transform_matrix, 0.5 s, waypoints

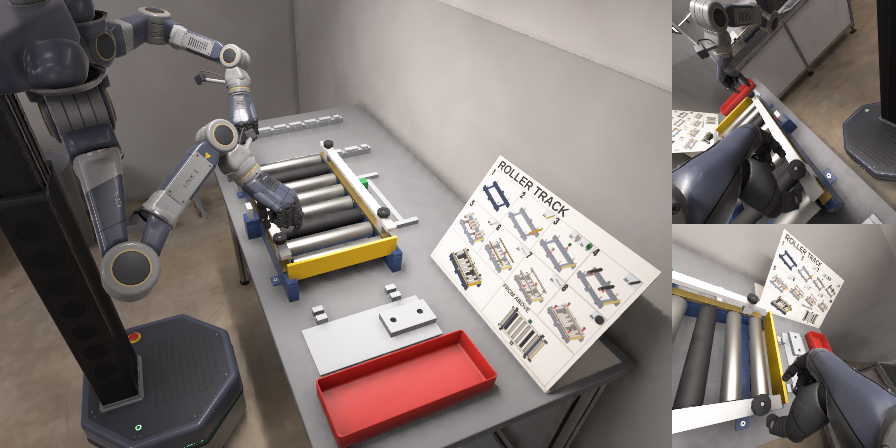R 407 -288 167, -1 0 -100, 83 -56 -1, 33, tips 15 14 124, 15 79 126, 6 44 74, -10 40 66, -22 40 59. L 402 122 166, 0 0 -100, 18 98 0, 32, tips 15 -14 124, 15 -79 125, 6 -44 74, -10 -41 66, -21 -39 59. Base. Camera 233 -1084 794, 28 74 -61, 93 -36 -1
right matrix: 0.564 0.826 -0.007 0.407 0.826 -0.564 -0.001 -0.288 -0.005 -0.005 -1.000 0.167; gripper: 0.033; thumb: 0.015 0.014 0.124; index: 0.015 0.079 0.126; middle: 0.006 0.044 0.074; ring: -0.010 0.040 0.066; little: -0.022 0.040 0.059
left matrix: -0.984 0.177 0.002 0.402 0.177 0.984 0.004 0.122 -0.002 0.005 -1.000 0.166; gripper: 0.032; thumb: 0.015 -0.014 0.124; index: 0.015 -0.079 0.125; middle: 0.006 -0.044 0.074; ring: -0.010 -0.041 0.066; little: -0.021 -0.039 0.059
base: 0.000 0.000 0.000

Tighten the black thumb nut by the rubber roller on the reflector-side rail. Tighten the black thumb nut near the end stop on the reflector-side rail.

right matrix: 0.234 0.972 -0.006 0.418 0.972 -0.234 0.000 -0.322 -0.001 -0.006 -1.000 0.182; gripper: 0.032; thumb: 0.014 0.014 0.124; index: 0.016 0.080 0.126; middle: 0.007 0.043 0.073; ring: -0.010 0.040 0.065; little: -0.021 0.039 0.060
left matrix: -0.990 -0.138 -0.002 0.409 -0.138 0.990 0.005 0.157 0.002 0.006 -1.000 0.182; thumb: 0.016 -0.014 0.124; index: 0.015 -0.080 0.125; ring: -0.010 -0.040 0.066
